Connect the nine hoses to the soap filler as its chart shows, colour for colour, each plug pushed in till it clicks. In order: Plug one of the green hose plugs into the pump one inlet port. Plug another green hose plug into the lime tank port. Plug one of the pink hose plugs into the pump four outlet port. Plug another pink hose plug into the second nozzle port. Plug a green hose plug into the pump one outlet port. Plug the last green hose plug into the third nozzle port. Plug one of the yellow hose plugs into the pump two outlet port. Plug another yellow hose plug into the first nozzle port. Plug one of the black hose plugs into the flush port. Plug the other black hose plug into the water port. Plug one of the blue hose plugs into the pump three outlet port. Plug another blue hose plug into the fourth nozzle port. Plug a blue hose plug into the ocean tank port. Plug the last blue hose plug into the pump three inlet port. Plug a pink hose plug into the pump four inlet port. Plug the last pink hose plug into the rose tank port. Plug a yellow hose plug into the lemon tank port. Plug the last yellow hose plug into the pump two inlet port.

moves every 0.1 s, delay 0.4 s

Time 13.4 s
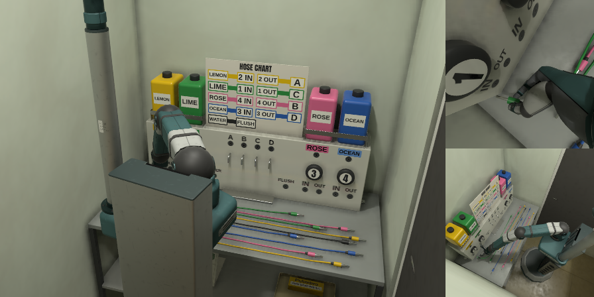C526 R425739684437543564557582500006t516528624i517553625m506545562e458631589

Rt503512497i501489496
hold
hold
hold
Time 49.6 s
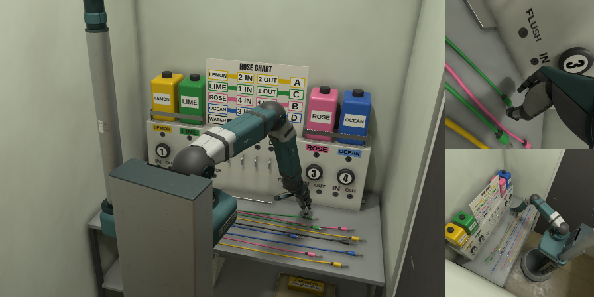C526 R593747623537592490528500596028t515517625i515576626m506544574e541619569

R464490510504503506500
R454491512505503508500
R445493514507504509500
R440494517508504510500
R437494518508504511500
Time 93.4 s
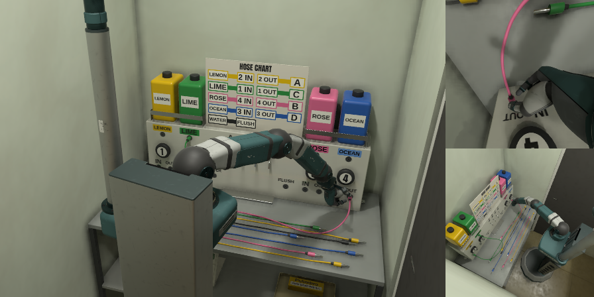C526 R631736632586532539459590515020t517523624i515572625m506544565e547636565

R441498504510521516500t499500500
R439499504510522517500
R440499504510522517500
R441499505509522517500
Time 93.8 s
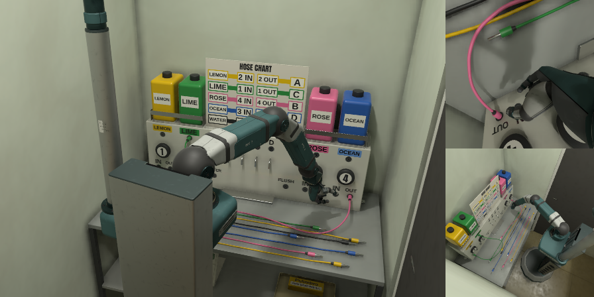C526 R611735630586544524450578537027t516518624i515576625m506544573e542620569

R441499505509523518500
R441500506508523518500
R441499507508523517500
R442500509509523516500
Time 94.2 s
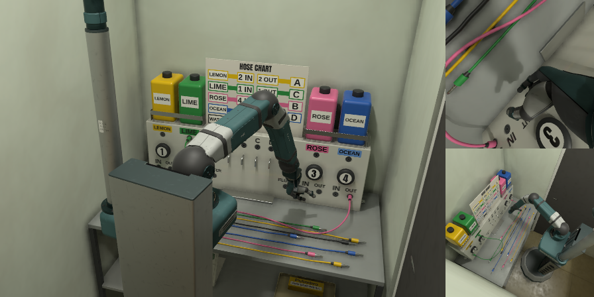C526 R587734630578562506449559562027t515518624i515576625m506543574e533609573

R442503509510523516500
R442505511510523516500
R442506511510522516500
R442507511511522516500
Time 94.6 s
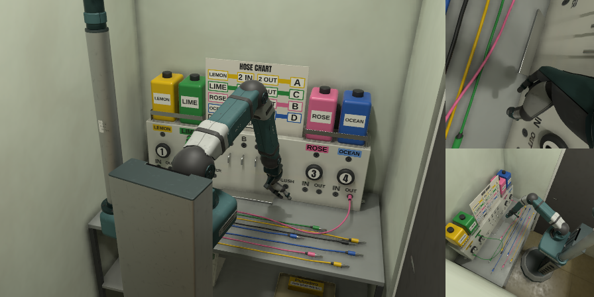C526 R563735631561579491461539583027t515518624i515576625m506543574e524603577

R444508511511522516500
R446509510510520516500
R449509509509518516500
R454509508508517515500
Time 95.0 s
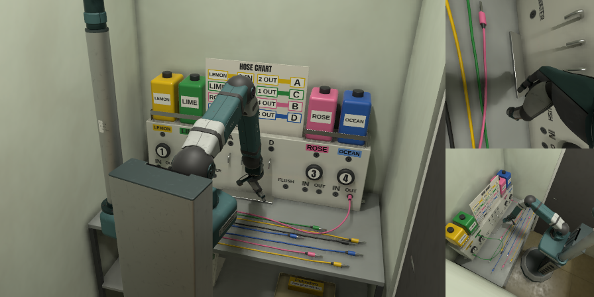C526 R539738635538592488483520597027t515518624i515576625m506543574e514602581

R458508508507515514500
R463507507506513513500
R466507506506512512500
R471507505505510511500
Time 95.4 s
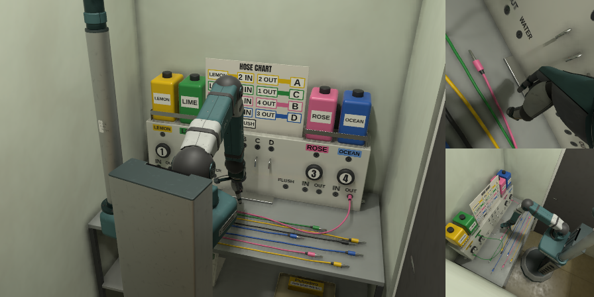C526 R518741638513599493507506600027t515518624i515576625m506543574e505604585

R475507505504509509500
R480506504503507508500
R484506502503506506500
R491503501
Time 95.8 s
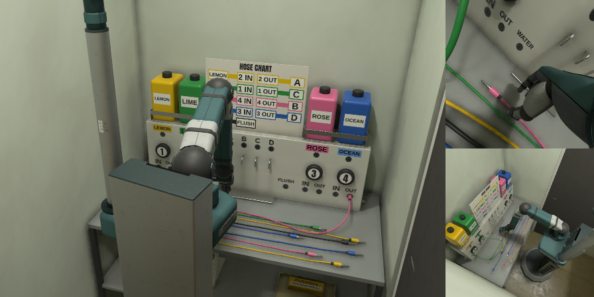C526 R504744641496600500524501597027t515518624i515576625m506543574e499607588

R497501501501501501500
hold
hold
R499502500500499499500t500504500i500495500
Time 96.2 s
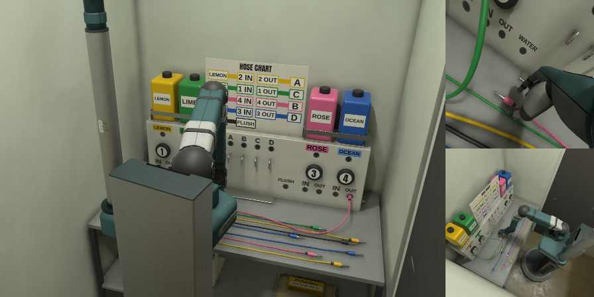C526 R497747642487599504531500595027t515518624i515576625m506543574e495610589

R499504501499498498500
R500506501499497498500t500504500i500495500
R500508501499497498500t500504500i500495500
R500509500
R500509500t500503500
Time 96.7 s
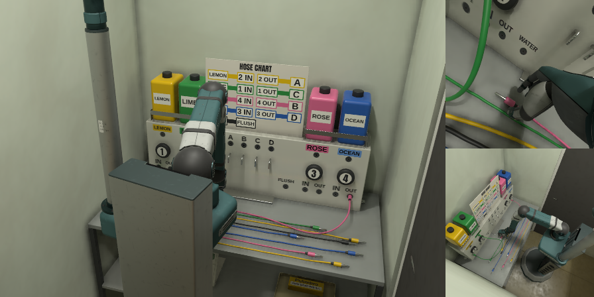C526 R497747642487599504531500595024t515520624i515574625m506543574e495611589

R501506502i500497500
R501503503t501511498i501488497m500500498
R500504501t500503499i500496499m499500500
R500507498t500511498i501490497m500500498
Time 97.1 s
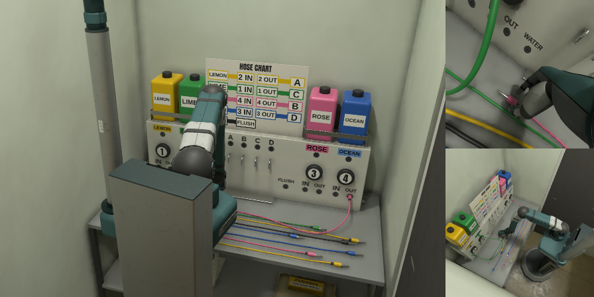C526 R497750642489599503527500596017t515524624i516568625m506543574e495614590

Rt499496501i499507501m500500501
R500502499i499507502
Rt500493502i499508502
Rm500500501
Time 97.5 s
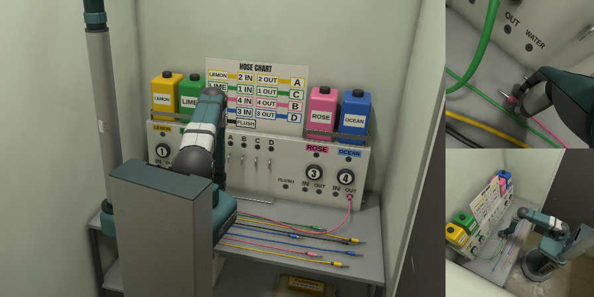C526 R497753643489599503527500596007t516530623i516561624m506543573e495616590

Rt500496501
hold
Ri499502500
Rt500505500i500496500
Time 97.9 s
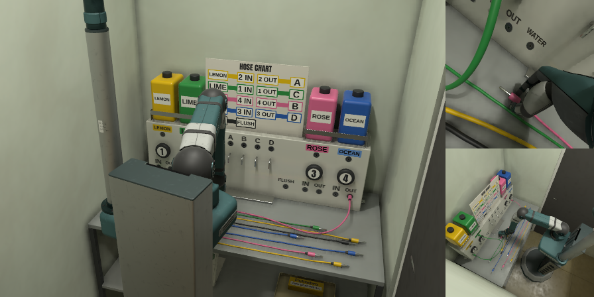C526 R497753642489599503528500596012t515527624i515566625m506543574e495616590

hold
R499501499t500506500i500495500
Rt500506500i500495500
Rt500506500i500495500
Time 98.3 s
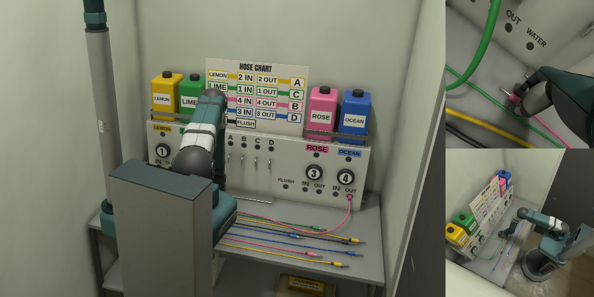C526 R497753643489599503528500596014t515527624i515567625m506543574e495616590

Rt500506500i500494500
R501502501501502501500t500507499
R503502504503508506500t501506498i501496499
R504503506504514509500t501509497i501493497m500500498
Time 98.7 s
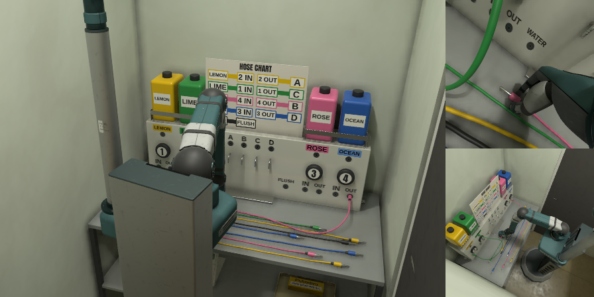C526 R497753642489599503527500596007t515531625i515562626m506543574e495616590

R505503507505516511500t502513496i502489496m500500497
R505503506506516511500m500500497
R506503506507515511500t502513496m500500497
R506504505507515510500m500500497
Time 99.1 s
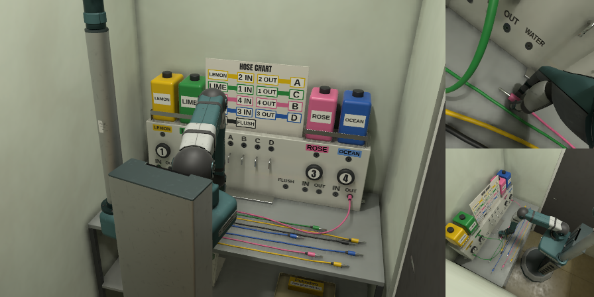C526 R497753643485599506534500594004t515533625i516560626m506543574e496617590

R507504505507514510500m500500497
R507504505508513510500
R507504506509512509500m500500497
R507504505509512509500
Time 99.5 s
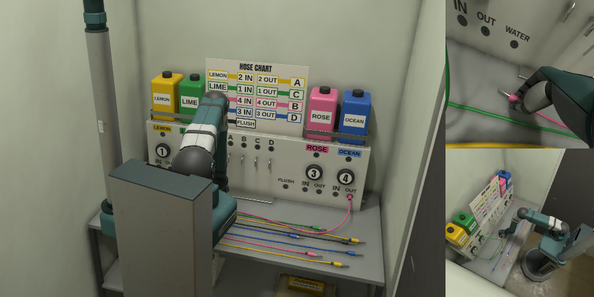C526 R498753646472594518554500584003t515533625i516559625m506544571e497619590

R508504505509511509500
R507504503508509507500m500500497
R505503502505505504500
hold
